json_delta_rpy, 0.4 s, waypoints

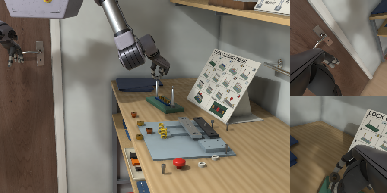R 376 -419 134, 25 22 -94, 57 -82 -4, 12, tips 16 27 125, 22 63 125, 5 45 66, -12 41 59, -28 40 53. L 320 340 175, 0 0 -100, -100 0 0, 96, tips 15 12 123, 26 -105 124, 5 -106 125, -16 -106 122, -40 -102 103. Base. Camera -1610 -765 589, 94 20 -27, 21 -98 1

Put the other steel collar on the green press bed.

{"right": {"position": {"x": -0.4, "y": 0.6, "z": -39.9}, "grip": 0.00, "thumb": {"thumb_x": 1.1, "thumb_y": 5.6, "thumb_z": -1.2}, "index": {"index_x": -0.1, "index_y": -5.5, "index_z": -1.6}, "middle": {"middle_x": 0.0, "middle_y": 0.0, "middle_z": 0.1}, "ring": {"ring_x": -0.2, "ring_y": 0.2, "ring_z": -0.8}, "little": {"little_x": -0.2, "little_y": -0.1, "little_z": 0.1}}, "left": {"position": {"x": -0.1, "y": 0.2, "z": 0.0}, "thumb": {"thumb_x": 0.0, "thumb_y": -0.1, "thumb_z": 0.0}}, "base": {"forward": 0.0, "left": 0.1, "turn_left": 0.0}}
